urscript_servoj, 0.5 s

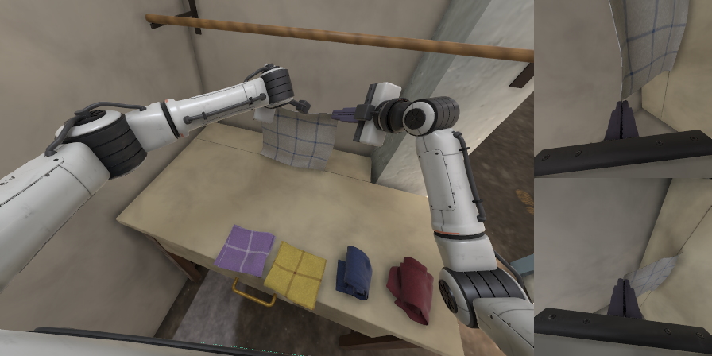R joints 39 16 -16 96 33 -68 -71, 688 -145 1039, 79 38 -49, -57 15 -81, 2. L joints 80 9 -81 66 23 -76 -30, 748 86 1039, 81 22 -54, -57 16 -80, 2. Torso joints 391. Base. Head 6 49. Camera 148 8 1357, 66 7 -75, 10 -100 0
servoj([0.6755, 0.2843, -0.2716, 1.6753, 0.5746, -1.1800, -1.2448]) # right
rq_move(251) # right
servoj([1.4024, 0.1488, -1.4097, 1.1510, 0.3948, -1.3300, -0.5323]) # left
rq_move(251) # left
set_torso([0.391])
set_base([0.000, 0.000, 0.0000])
set_head([0.0993, 0.8501])

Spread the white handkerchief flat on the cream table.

servoj([0.6905, 0.2847, -0.2705, 1.6637, 0.5773, -1.1666, -1.2534]) # right
rq_move(255) # right
servoj([1.4085, 0.1411, -1.4077, 1.1352, 0.3767, -1.3130, -0.5230]) # left
rq_move(255) # left
set_base([0.000, 0.000, 0.0003])
